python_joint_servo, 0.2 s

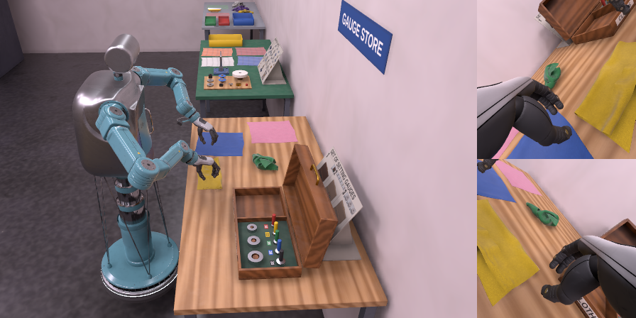R joints 62 59 -87 129 19 -58 69, 425 -174 97, 12 5 -99, 94 32 13, 32, tips 15 24 124, 24 71 125, 6 73 125. L joints 68 54 -95 129 18 -61 74, 422 145 97, 12 -5 -99, -93 34 -13, 33, tips 15 -24 124, 24 -72 125, 7 -72 125. Torso joints 379. Base. Camera 470 -1682 1143, 5 84 -53, 100 -6 0
right.servo_j([1.077, 1.027, -1.526, 2.253, 0.339, -1.014, 1.202])
right.gripper.move(0.032)
right.move_thumb(0.015, 0.024, 0.124)
right.move_index(0.024, 0.071, 0.125)
right.move_middle(0.006, 0.073, 0.125)
left.servo_j([1.186, 0.934, -1.653, 2.250, 0.316, -1.066, 1.290])
left.gripper.move(0.033)
left.move_thumb(0.015, -0.024, 0.124)
left.move_index(0.024, -0.072, 0.125)
left.move_middle(0.007, -0.072, 0.125)
torso.move(0.379)
base.move(0.000, 0.000, 0.000)

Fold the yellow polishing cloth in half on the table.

right.servo_j([1.098, 0.862, -1.521, 2.130, 0.377, -1.169, 1.293])
right.gripper.move(0.025)
right.move_thumb(0.015, 0.032, 0.122)
right.move_index(0.023, 0.066, 0.124)
right.move_middle(0.006, 0.070, 0.124)
left.servo_j([1.179, 0.784, -1.624, 2.124, 0.369, -1.195, 1.375])
left.gripper.move(0.024)
left.move_thumb(0.016, -0.034, 0.122)
left.move_index(0.023, -0.067, 0.124)
left.move_middle(0.007, -0.067, 0.124)
